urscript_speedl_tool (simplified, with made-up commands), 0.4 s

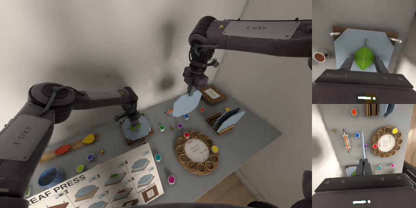R 170 399 440, -1 100 0, 42 0 -91, 4. L -143 672 422, 0 100 0, -45 0 89, 61. Base. Camera 711, 0 74 68, 100 0 0

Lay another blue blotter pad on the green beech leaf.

right: speedl(in_tool([0.000, 0.000, 0.000, 0.00, 0.00, 0.00]), a=5)
right: rq_move(255)
left: speedl(in_tool([-0.004, -0.003, 0.002, 0.00, 0.00, 0.00]), a=5)
left: rq_move(85)
set_base([0.000, 0.000, 0.000])
